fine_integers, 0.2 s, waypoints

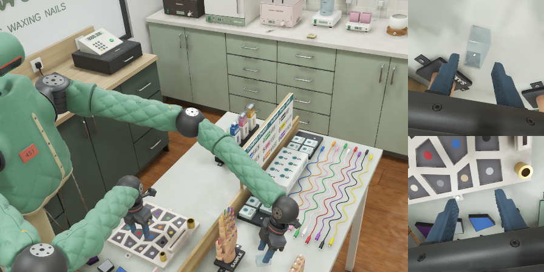R 514 -23 122, 0 0 -100, 98 -21 0, 50. L 952 47 56, -31 -17 -94, 48 -88 0, 45. Base. Camera 1163 -902 1246, -31 76 -57, 94 32 -9
51350,-2307,12221,24450,19707,-34,5042,95151,4652,5607,29156,7479,-5285,4541,0,0,0

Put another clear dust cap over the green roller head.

51372,-2318,12202,24437,19717,-59,5042,94934,4747,3818,29124,7317,-5346,4542,-5,2,-1
